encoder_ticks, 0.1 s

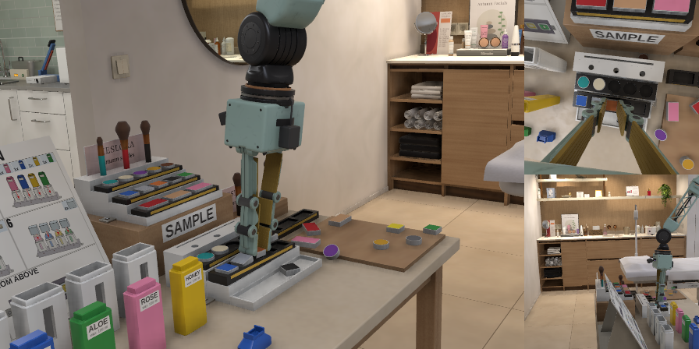R joints 5 31 114 12 30 -16, 736 -29 76, 9 10 -99, 1 -99 -10, 27. Torso joints 36. Camera 93 798 455, 58 -77 -25, -81 -59 -5
2109,2406,3349,2189,2393,1866,27,36

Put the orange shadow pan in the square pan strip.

2110,2410,3352,2192,2386,1861,16,36
